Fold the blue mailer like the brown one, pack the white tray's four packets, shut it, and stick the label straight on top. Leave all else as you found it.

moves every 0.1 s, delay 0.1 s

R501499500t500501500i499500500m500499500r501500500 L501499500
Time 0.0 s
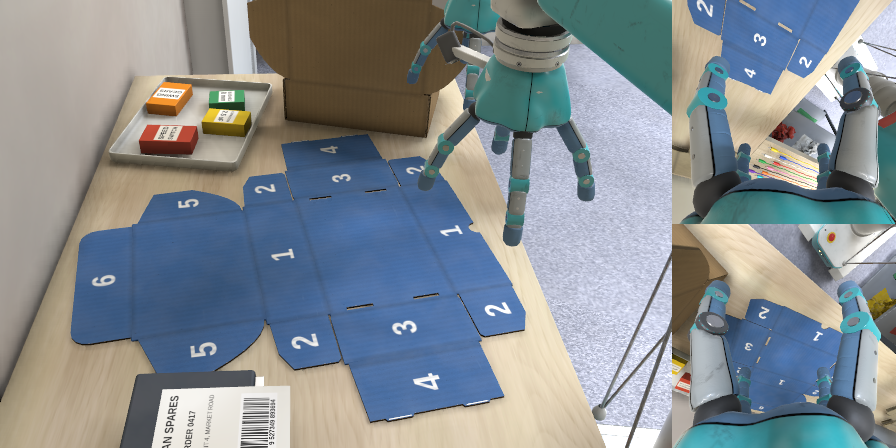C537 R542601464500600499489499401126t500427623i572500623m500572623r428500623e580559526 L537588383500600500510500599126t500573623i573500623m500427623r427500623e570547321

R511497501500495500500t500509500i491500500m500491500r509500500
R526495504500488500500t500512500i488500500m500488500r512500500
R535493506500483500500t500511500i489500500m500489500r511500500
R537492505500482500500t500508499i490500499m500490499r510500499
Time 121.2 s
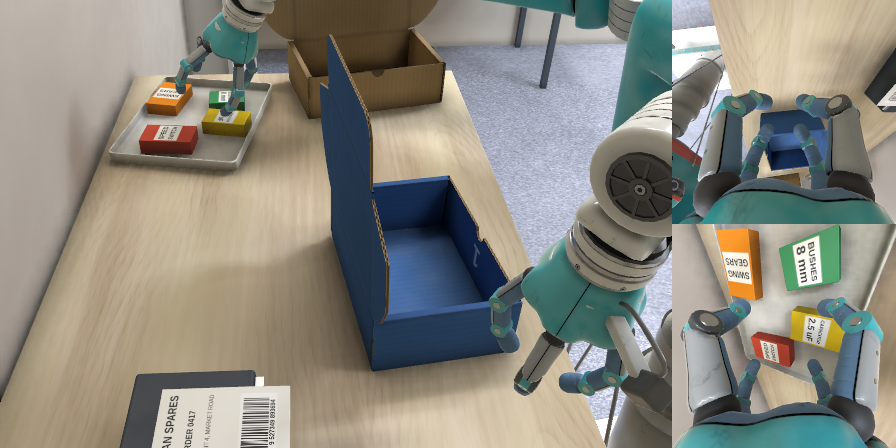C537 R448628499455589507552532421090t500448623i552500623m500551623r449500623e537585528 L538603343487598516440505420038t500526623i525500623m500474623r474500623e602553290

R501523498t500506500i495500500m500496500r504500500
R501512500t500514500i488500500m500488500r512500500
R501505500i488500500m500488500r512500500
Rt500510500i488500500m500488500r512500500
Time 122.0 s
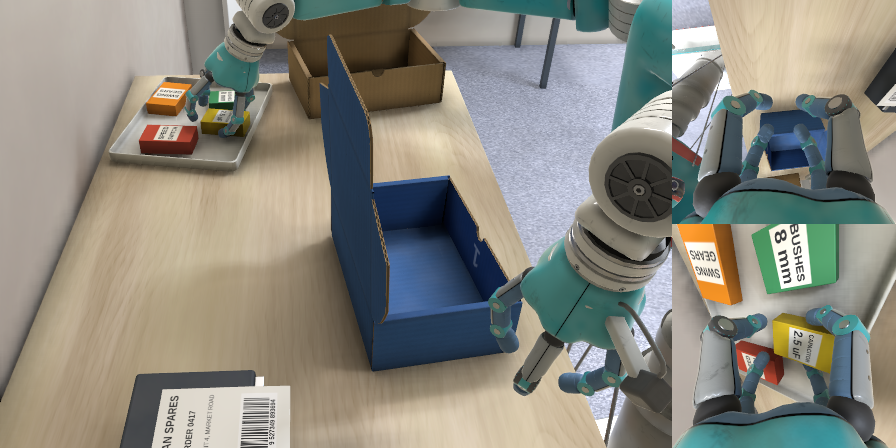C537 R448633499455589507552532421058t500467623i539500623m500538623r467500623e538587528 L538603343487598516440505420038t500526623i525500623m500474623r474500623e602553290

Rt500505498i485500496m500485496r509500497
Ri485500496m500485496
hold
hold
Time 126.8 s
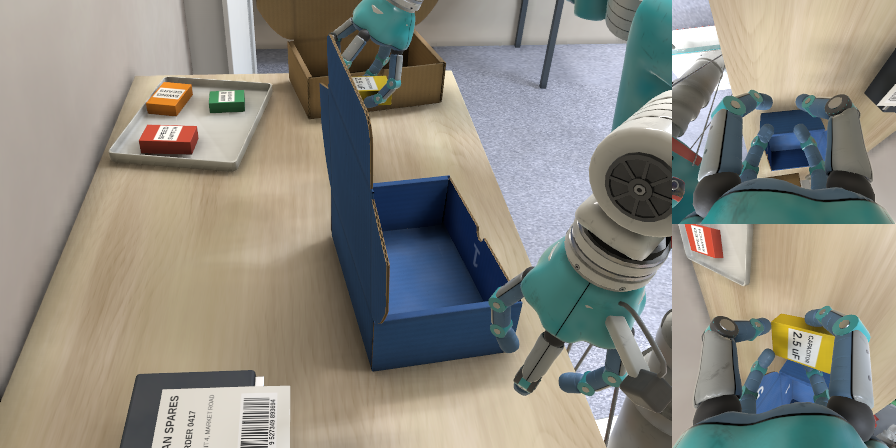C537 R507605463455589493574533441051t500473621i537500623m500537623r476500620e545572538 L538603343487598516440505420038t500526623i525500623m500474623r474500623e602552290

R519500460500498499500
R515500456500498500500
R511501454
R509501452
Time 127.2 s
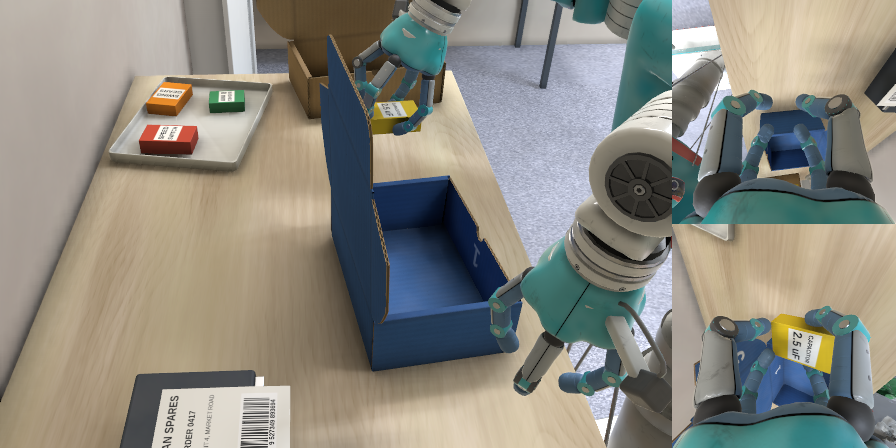C537 R512606446455589492575533443051t500473621i537500623m500537623r476500620e534574521 L538603343487598516440505420038t500526623i525500623m500474623r474500623e602552290

R508501451e483497452
R507501451e488488453
R507501452e492488453
R507501452e495494451
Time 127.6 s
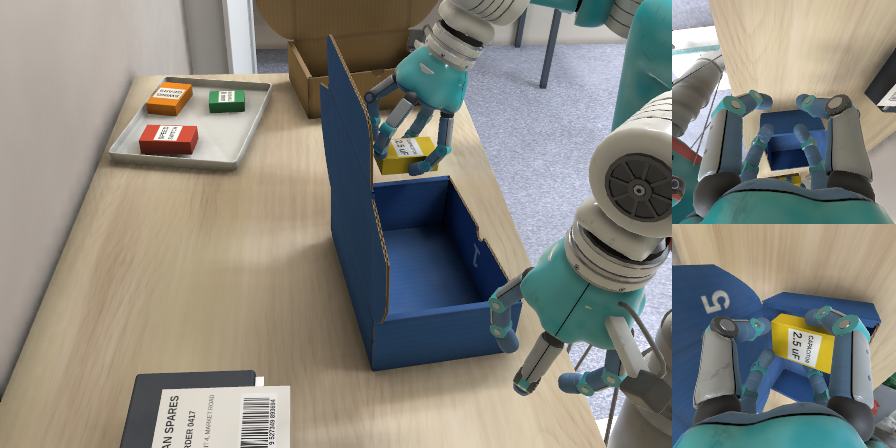C537 R515607424455589493575533443051t500473621i537500623m500537623r476500620e528571499 L538603343487598516440505420038t500526623i525500623m500474623r474500623e602553290

R507500451e498496451
R507502452
R507503453
R506509460
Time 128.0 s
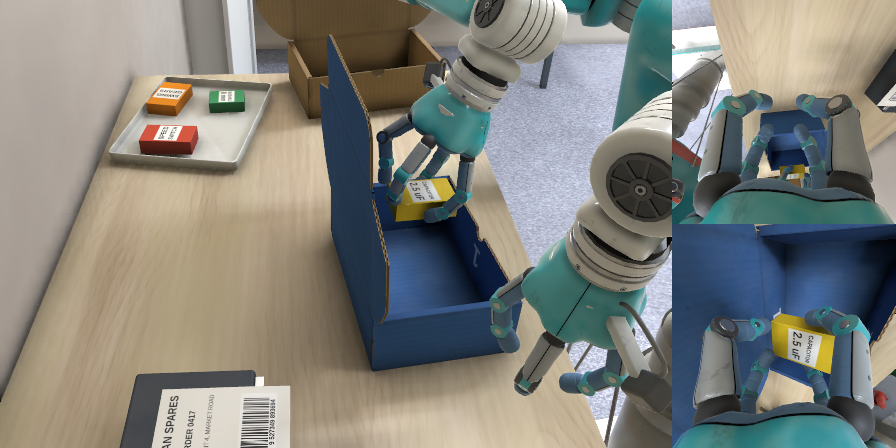C537 R518609400456589493575533443051t500473621i537500623m500537623r476500620e528570478 L538603343487598516440505420038t500526623i525500623m500474623r474500623e602551290

R504515469
R501525481
R499533491
R499536496
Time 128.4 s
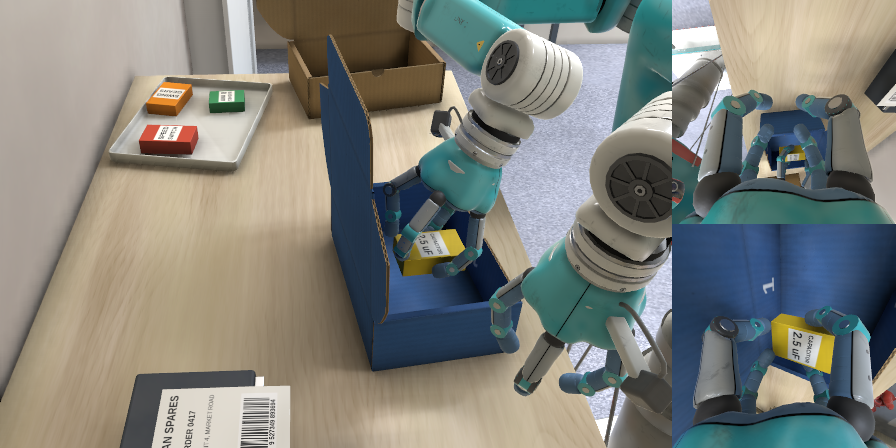C537 R518619393455589493575533443051t500473621i537500623m500537623r476500620e530576469 L538603343487598516440505420038t500526623i525500623m500474623r474500623e602551290

R500535498
R500527500
R500517500r499500500
R501506500t500495501i492500498m500491498r495500501
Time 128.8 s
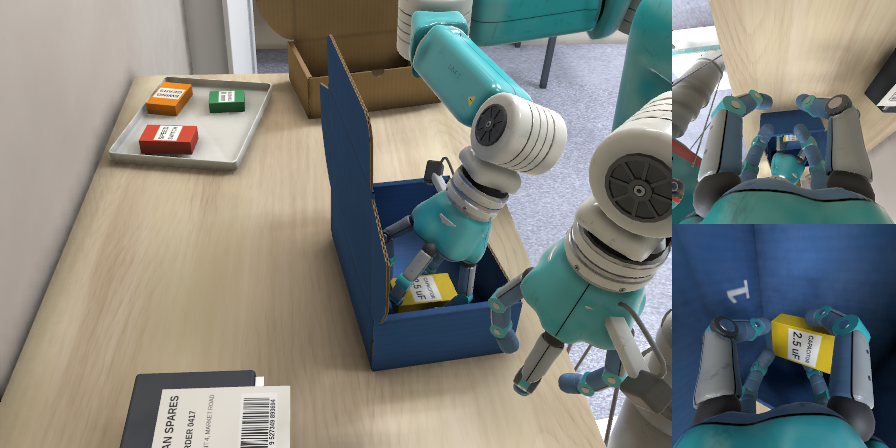C537 R518632392455589492575533442051t500473621i537500623m500537623r476500620e530583468 L538603343487598516440505420038t500526623i525500623m500474623r474500623e602551290

Rt500487502i501500500m500501500r486500503
R501497501t500483502i508500500m500508500r480500503
Rt500486501i508500500m500509500r483500502
Ri508500500m500508500
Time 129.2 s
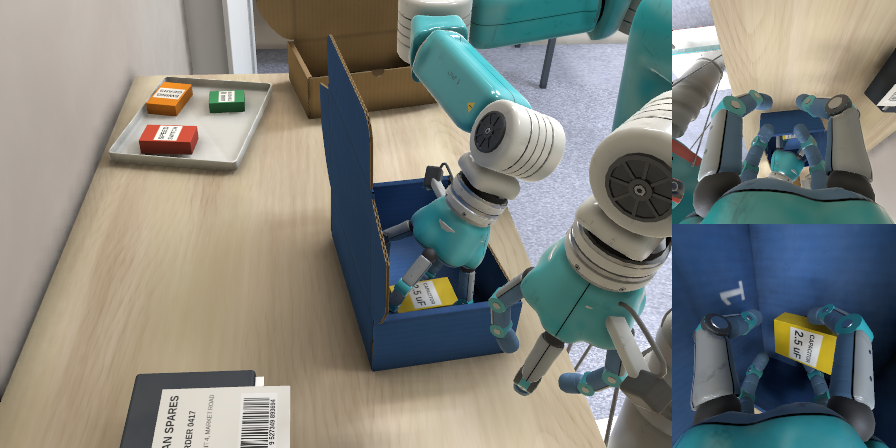C537 R518632393455589492575533442072t500457623i543500623m500543623r459500623e530583468 L538603343487598516440505420038t500526623i525500623m500474623r474500623e602551290

Ri504500500m500504500
Ri501500500m500501500
hold
R501495500
R502477501
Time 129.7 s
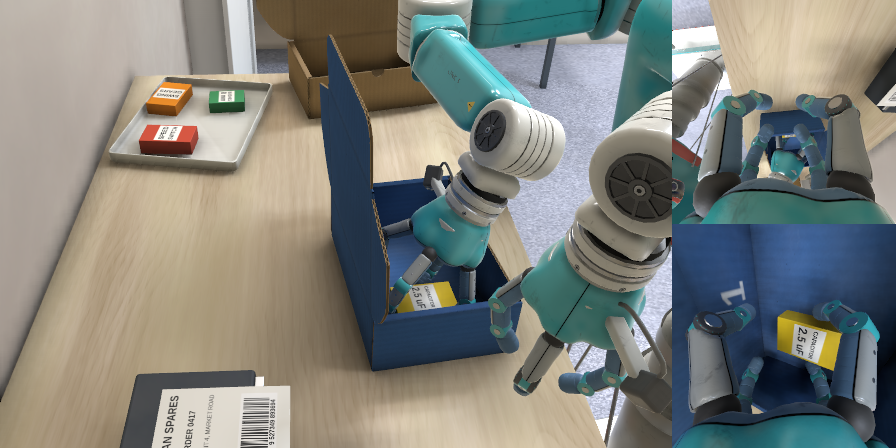C537 R518631393455589492575533442079t500454623i547500623m500546623r455500623e530583468 L538603343487598516440505420038t500526623i525500623m500474623r474500623e602551290

R503458503
R503452507
R502458513
R499471525
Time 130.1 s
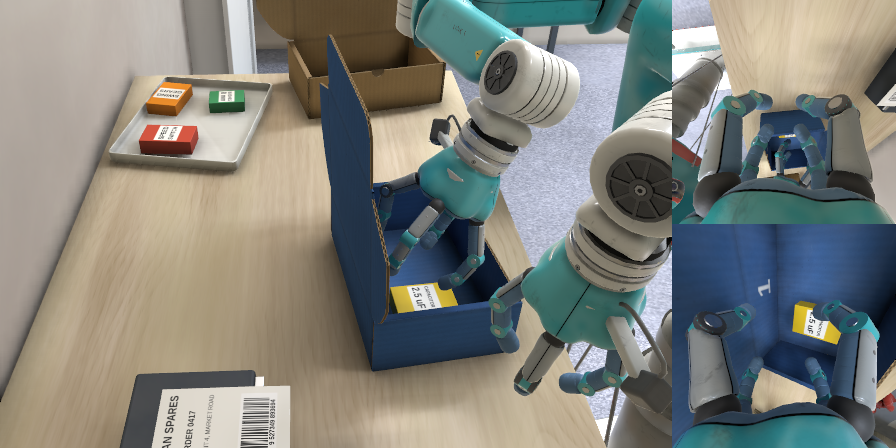C537 R519614396455589492575533443079t500454623i546500623m500546623r455500623e529573471 L538603343487598516440505420038t500526623i525500623m500474623r474500623e602551290

R496483538
R495491546
R494493549
R494494550500500500500
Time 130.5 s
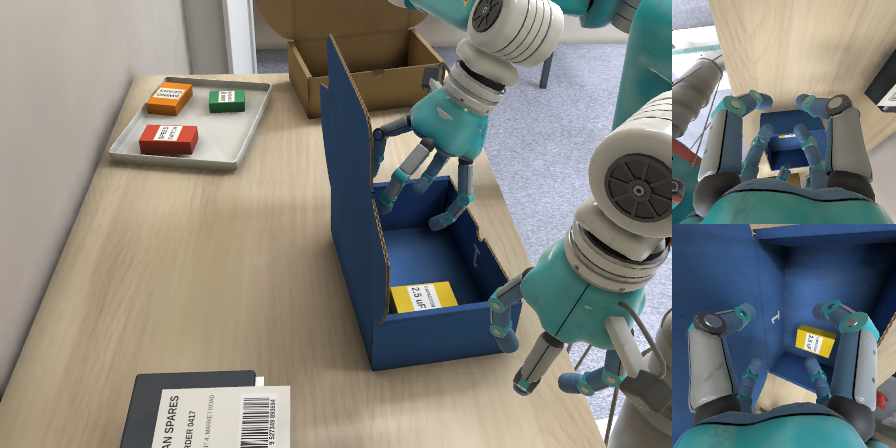C537 R516608417455589492575533443079t500454623i546500623m500546623r455500623e528571490 L538603343487598516440505420038t500526623i525500623m500474623r474500623e602551290

R495495550
R495495550e509496551
R494495549
R494495550
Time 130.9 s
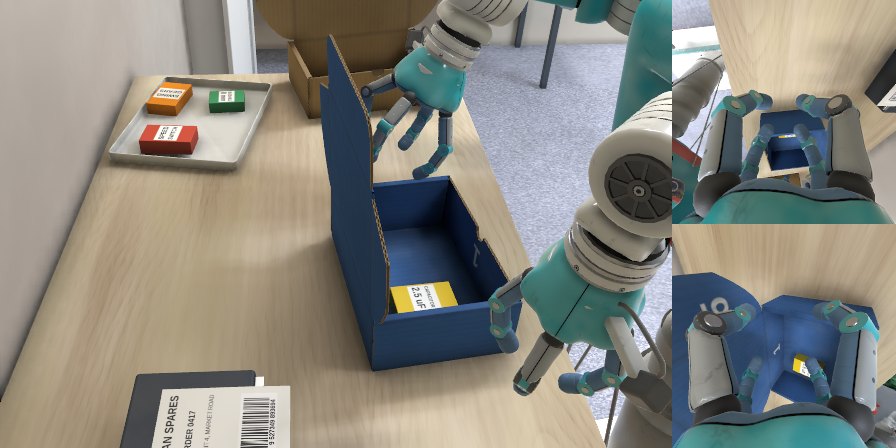C537 R514607436455589492575533442079t500454623i546500623m500546623r455500623e531570512 L538603343487598516440505420038t500526623i525500623m500474623r474500623e602552290

R494494550
R495494550
R493495549t500496500i504500500m500504500r495500500
R489496546t500495500r494500500
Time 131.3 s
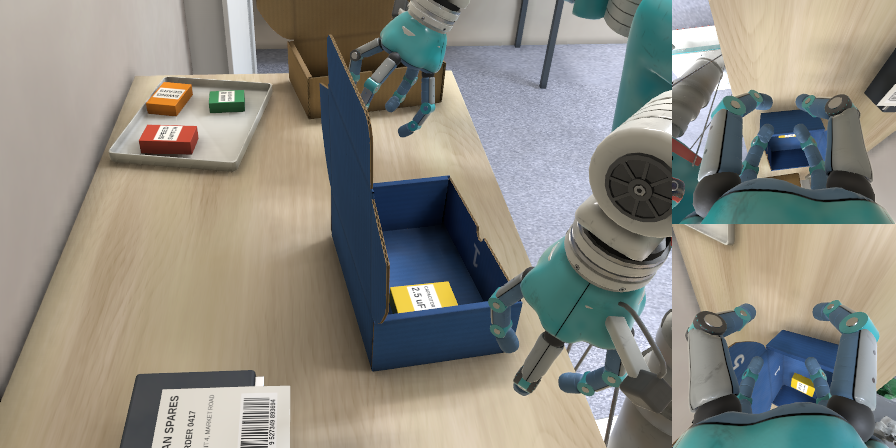C537 R510605461455589492575533442082t500452623i548500623m500548623r453500623e542569534 L538603343487598516440505420038t500526623i525500623m500474623r474500623e602552290

R483497543500501500500i504500500m500504500r495500500
R476498539
R469500535500501500500
R464501532500502500500
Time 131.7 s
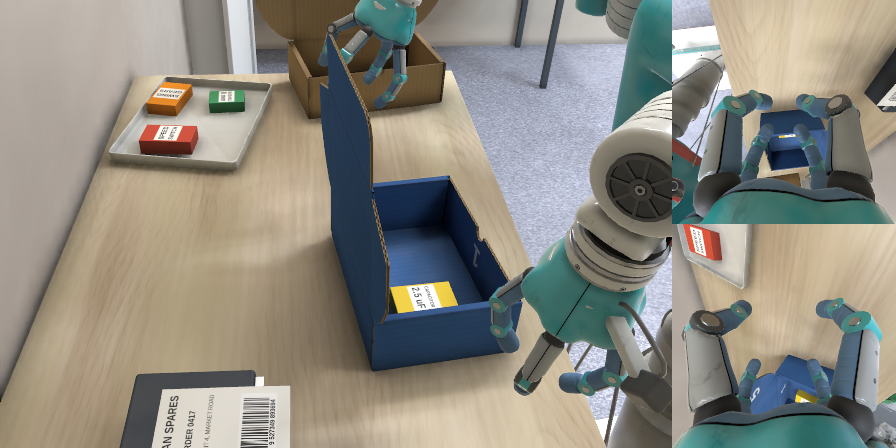C537 R500605476455589492574532442088t500449623i550500623m500550623r449500623e553568546 L538603343487598516440505420038t500526623i525500623m500474623r474500623e602552290

R462502531
R461502531501502500500
R461502530
R461501529500501500500
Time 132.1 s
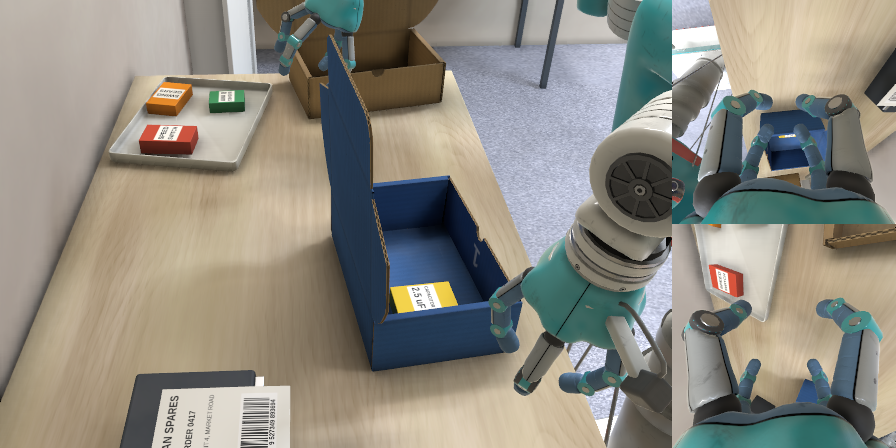C537 R482606489455589493573532440088t500449623i550500623m500550623r449500623e554570547 L538603343487598516440505420038t500526623i525500623m500474623r474500623e602552290

R461501530500502500500
R461502530500502501500
R460502530500502501500
R461502530
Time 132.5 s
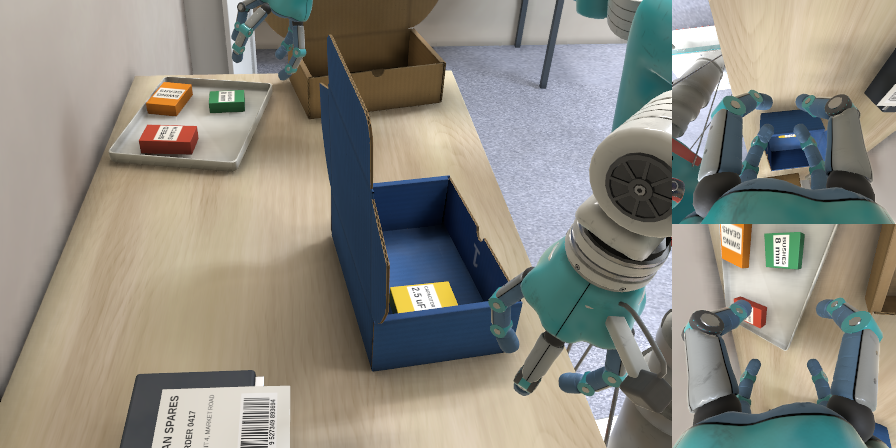C537 R462608504455589494571532438088t500449623i550500623m500550623r449500623e549573543 L538603343487598516440505420038t500526623i525500623m500474623r474500623e602552290

R463502529
R467504526501502501500
R472509522
R480523516e489508488
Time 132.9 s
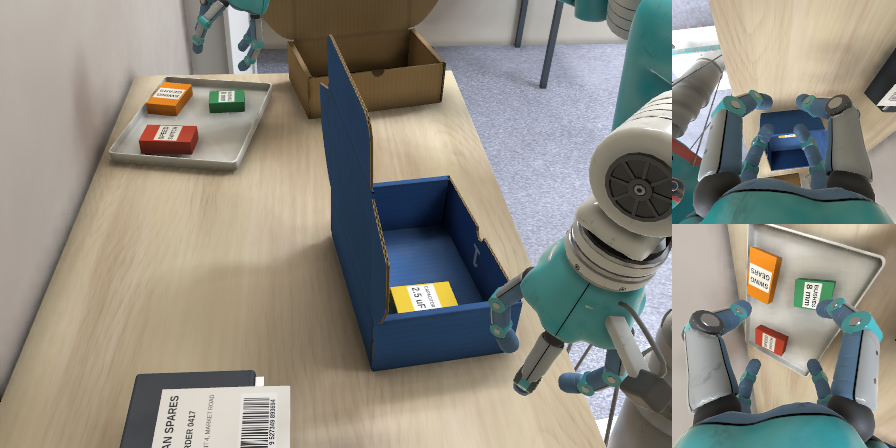C537 R448612514455589495570532437088t500449623i550500623m500550623r449500623e543576536 L538603343487598516440505420038t500526623i525500623m500474623r474500623e602552290

R488534511500501500500
R495524505
hold
R501498500
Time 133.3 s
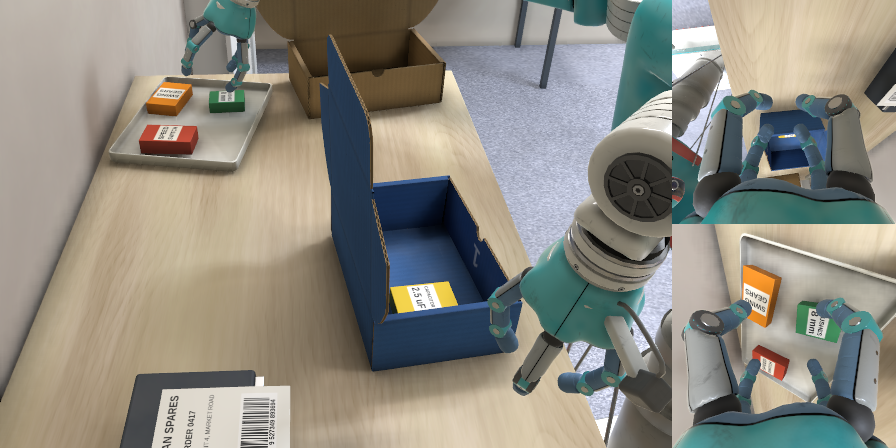C537 R446621516455589496570532436088t500449623i550500623m500550623r449500623e541580534 L538603343487598516440505420038t500526623i525500623m500474623r474500623e602552290

hold
R501501501
R501512500
R500523500
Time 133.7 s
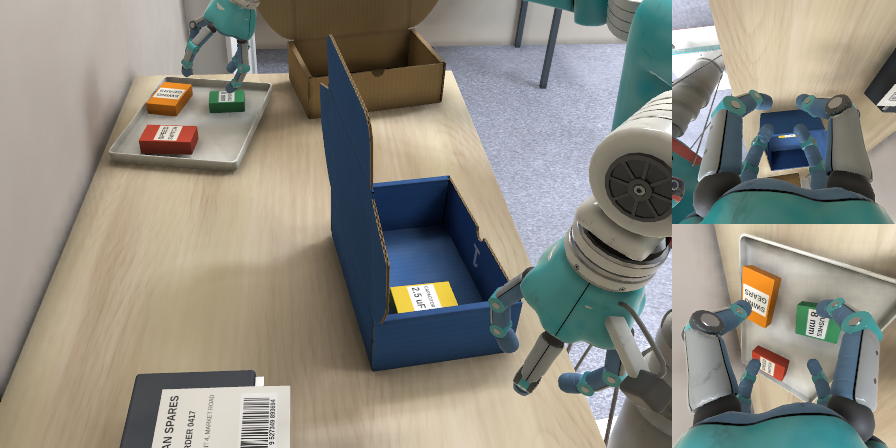C537 R446623516455589496570532436088t500449623i550500623m500550623r449500623e541581534 L538603343487598516440505420038t500526623i525500623m500474623r474500623e602552290

R500526500
R501522500t500506500i495500500m500496500r504500500
R501512500t500513500i488500500m500488500r511500500
R501504501i488500500m500488500r511500500
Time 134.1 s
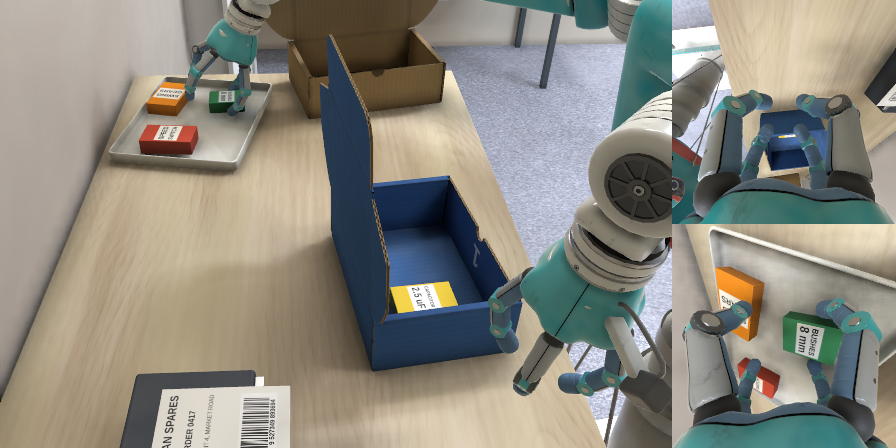C537 R446633516455589496570532436074t500458623i544500623m500544623r455500623e541585534 L538603343487598516440505420038t500526623i525500623m500474623r474500623e602552290

Rt500512500i488500500m500488500r512500500
Rt500511500i488500500m500488500r512500500
Rt500507500i498500500m500498500r512500500
Rt500500499i496500499m500495499r503500499
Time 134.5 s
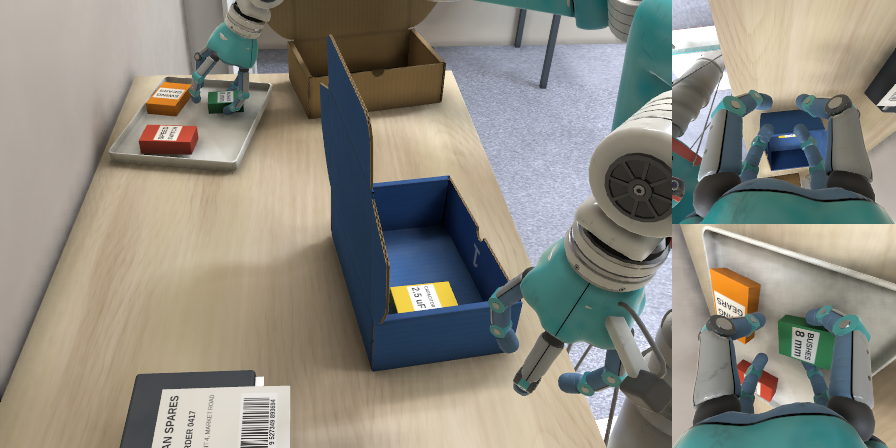C537 R446633517455589496570532436056t500469623i538500624m500538624r467500624e541586534 L538603343487598516440505420038t500526623i525500623m500474623r474500623e602552290

Rt500501498i490500497m500490497r505500497
Rt500505498i484500496m500484496r508500496
Ri484500496
hold
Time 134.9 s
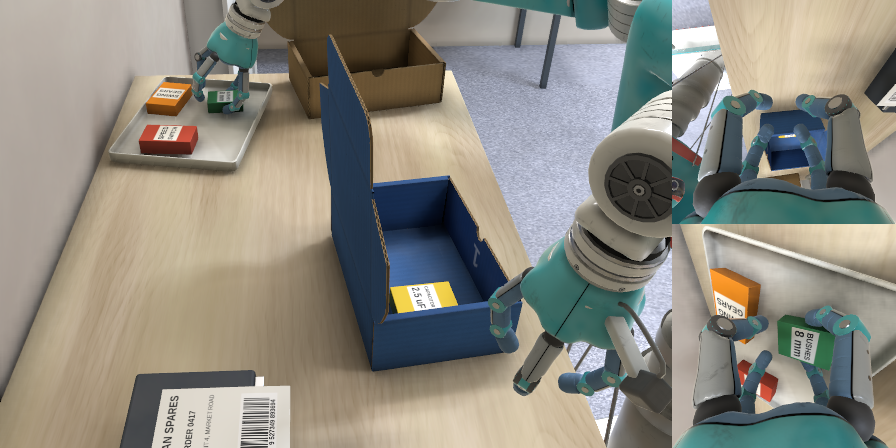C537 R446633517455589496570532436051t500473621i537500623m500537623r475500620e541586534 L538603343487598516440505420038t500526623i525500623m500474623r474500623e602552290

Rr502500500
hold
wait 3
R501477500
R501456500
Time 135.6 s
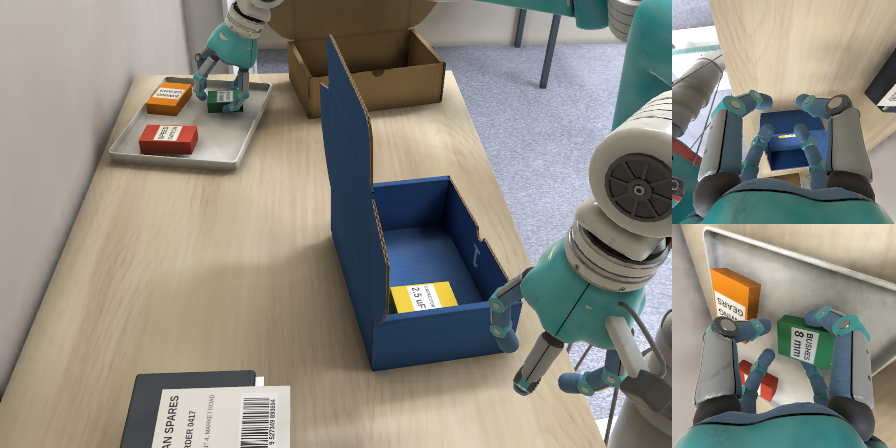C537 R446630517455589496570532436050t500473621i537500623m500537623r476500620e541584534 L538603343487598516440505420038t500526623i525500623m500474623r474500623e602552290

R503448498
R506454496
R512463492
R520472486500499500500e510485512
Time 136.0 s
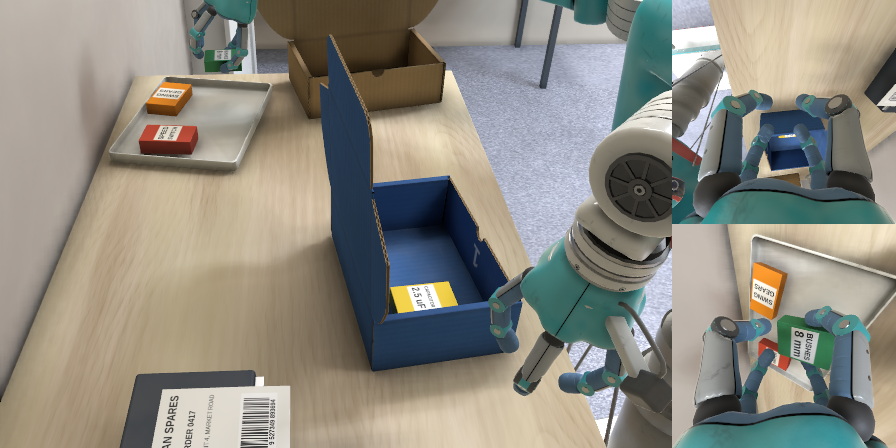C537 R450610514455589496570533436050t500473621i537500623m500537623r476500620e542576535 L538603343487598516440505420038t500526623i525500623m500474623r474500623e602552290

R528481480
R534489476500499500500
R538495474500498500500
R540496472
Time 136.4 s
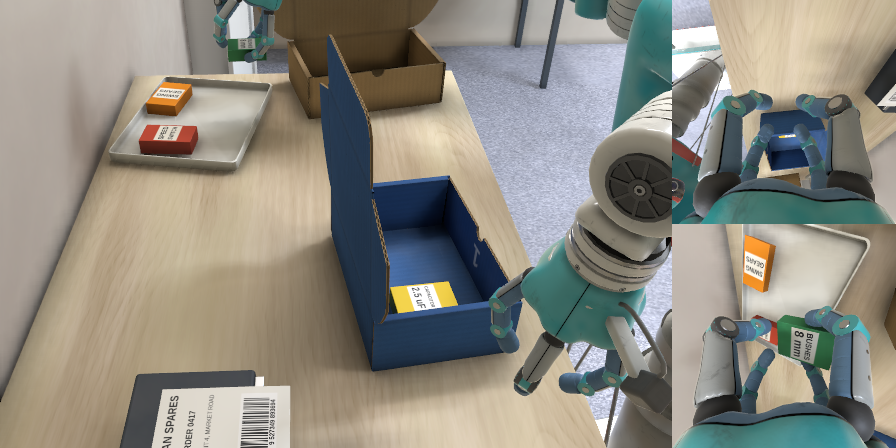C537 R462606505454589495571533438050t500473621i537500623m500537623r476500620e549572543 L538603343487598516440505420038t500526623i525500623m500474623r474500623e602552290

R541497471499498500500
R541497470
R541497470500498499500
R541498470
